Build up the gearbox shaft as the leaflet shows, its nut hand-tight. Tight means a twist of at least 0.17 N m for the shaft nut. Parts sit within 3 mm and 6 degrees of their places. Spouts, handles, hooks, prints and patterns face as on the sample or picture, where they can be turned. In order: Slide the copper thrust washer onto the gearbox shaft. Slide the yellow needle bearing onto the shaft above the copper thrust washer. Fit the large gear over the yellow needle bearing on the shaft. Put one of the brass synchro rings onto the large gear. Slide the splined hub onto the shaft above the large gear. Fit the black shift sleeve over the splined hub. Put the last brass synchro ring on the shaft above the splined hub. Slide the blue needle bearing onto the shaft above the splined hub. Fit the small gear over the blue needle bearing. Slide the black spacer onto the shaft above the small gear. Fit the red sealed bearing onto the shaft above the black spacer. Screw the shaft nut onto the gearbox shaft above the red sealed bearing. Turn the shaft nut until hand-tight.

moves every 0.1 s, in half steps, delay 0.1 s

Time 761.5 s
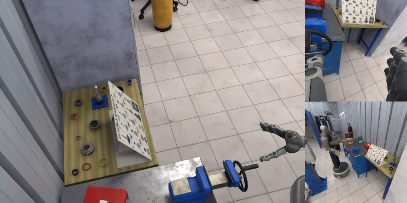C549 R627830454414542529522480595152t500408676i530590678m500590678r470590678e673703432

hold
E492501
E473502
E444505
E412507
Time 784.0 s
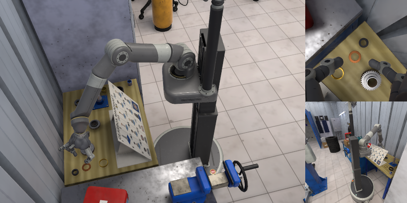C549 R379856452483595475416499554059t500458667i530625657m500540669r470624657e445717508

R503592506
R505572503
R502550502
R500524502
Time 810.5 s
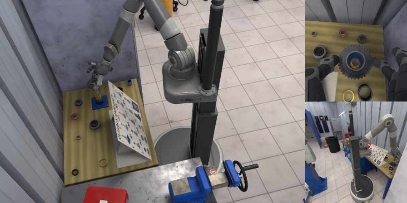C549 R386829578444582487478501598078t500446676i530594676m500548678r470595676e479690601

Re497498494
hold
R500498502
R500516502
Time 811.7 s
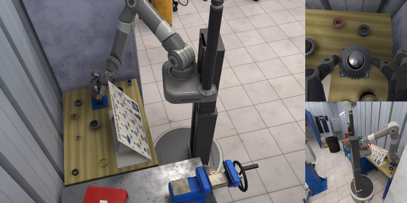C549 R386853578444582487478501598078t500446676i530594676m500548678r470595676e465709609

R504534499
R506542501
R504544501502502498500
R500514498
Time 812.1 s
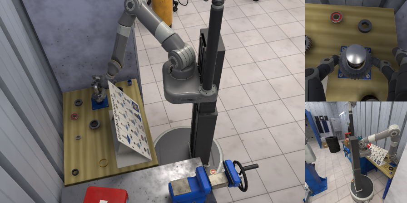C549 R386861579445582487479501598078t500446676i530594676m500548678r470595676e462716611

R502496500
hold
hold
R502494500t500526496m500462491r500499500
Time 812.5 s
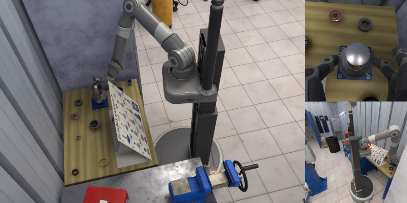C549 R386861578444582488479500598078t500446676i530594676m500548678r470595676e462716610

R500496500t500511499m500484498
R500492500t500499500m500501500r500501500
R500482500t500498500m500502500r500501500
R500464500t500498500m500502500
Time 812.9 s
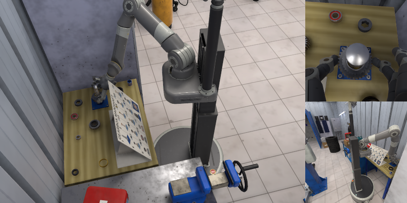C549 R386859578444582488479500598082t500445676i530594676m500550678r470596676e462714610

R502458500
R502474500t500495500i500514493m500509500r500513493
R502492500t500494500i500517491m500509500r500520488
R500500500i500517490r500520487
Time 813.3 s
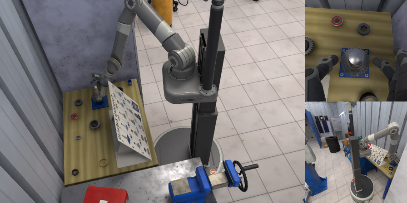C549 R386854579444582488479500598091t500442676i530604672m500556678r470605671e465709608

Rt500498500i500516489r500515489
Rt500499500i500514490r500511491
Ri500511492r500508493
Rt500500499i500506495
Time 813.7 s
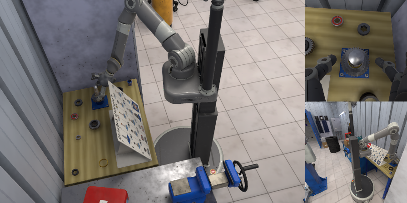C549 R386854579444582488479500598097t500438677i530622659m500559678r470621659e465709608

R500496500i500503497m500496500r500503498
R502480500t500509499m500488500r500502499
R508466501499502496500t500511500i500502498m500488500
R529480502502508488500t500511500m500488495
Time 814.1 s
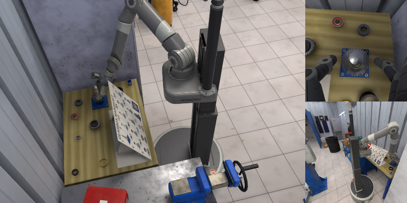C549 R387850579445583488480500598083t500444676i530622660m500550678r470625657e467705606

R549504503505512477500t500508499m500495498
R559522505504516471500t500509493m500495494
R565532513504518471500t500505500i500502498m500490498r500498501
R565536519504518471500t500503496i500503497m500498496r500499500
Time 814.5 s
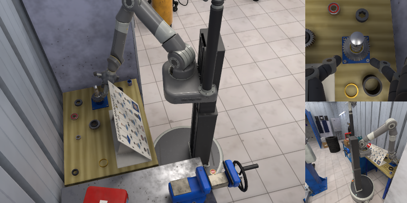C549 R400854580460592496491501600064t500454673i530621660m500541673r470624657e462698593

R562536521504520469500t500506499i500502498m500492498r500499501
R561538515502522469500t500515496i500499500m500482495r500495504
R564538507500520472500t500501499i500504496m500500499r500501500
R570540498500516472500t500506498i500502498m500493497r500496503
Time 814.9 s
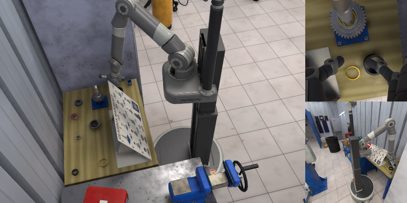C549 R414862583480598500506501600042t500463671i530617663m500528669r470621660e454699581

R573542487500514474500t500493498i500505496m500513501r500504497
R554542484499510480500i500505496m500510501
R532540487500504488500
R514524496i500505496
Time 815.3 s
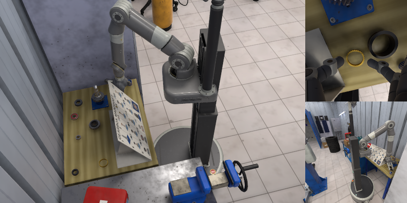C549 R426871581494600501514500599059t500458669i530622660m500540671r470625657e447704575

R504508499
hold
hold
R500516500t500502498m500496494
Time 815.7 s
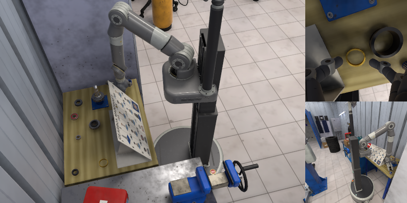C549 R426872581495600501513500599062t500456669i530625657m500542671r470624658e446705574

R500532500t500506492m500495493
R500530500t500505491m500495492
R500518500t500504493m500496494
R502508500m500496496
